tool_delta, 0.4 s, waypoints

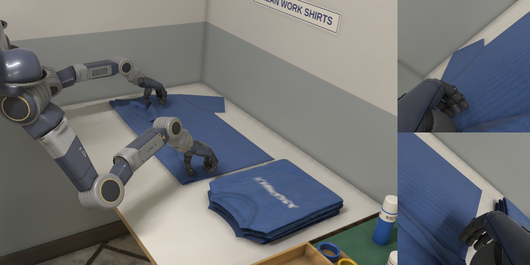R 57 862 1341, 8 99 6, 84 -10 53, 42, tips 15 18 125, 21 75 125, 4 75 125, -12 76 121, -27 77 109. L -123 859 1825, 13 99 8, -84 16 -52, 42, tips 15 -18 124, 21 -75 125, 4 -75 125, -12 -76 122, -27 -78 109. Base. Camera 1692, 3 47 88, 100 -7 0

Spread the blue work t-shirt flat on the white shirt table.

R500585503475500500501t500500500i500500500m500501500r500500500l500500500 L502405503554500500501t500499500i500500500m500499500r500500500l500500500 B500500500
